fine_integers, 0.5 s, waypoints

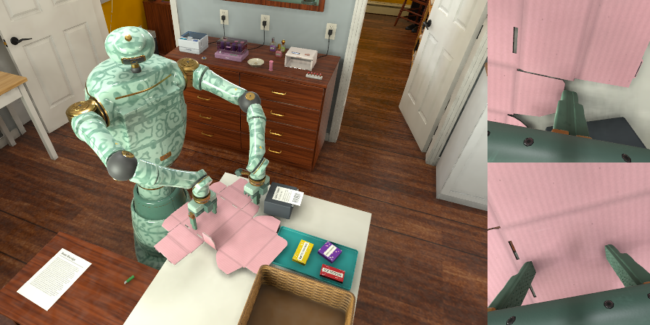R 463 -66 15, 0 0 -100, -2 100 0, 99. L 556 147 13, 0 0 -100, -2 100 0, 0. Base. Camera 1188 -603 1088, -52 55 -66, 73 68 -1
46329,-6600,1473,-377,31398,-7,9907,55590,14699,1278,280,-31372,-20,0,0,0,0

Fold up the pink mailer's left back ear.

46329,-6671,299,-362,31432,-81,9975,55751,13371,4124,290,-31199,3273,0,2,19,6
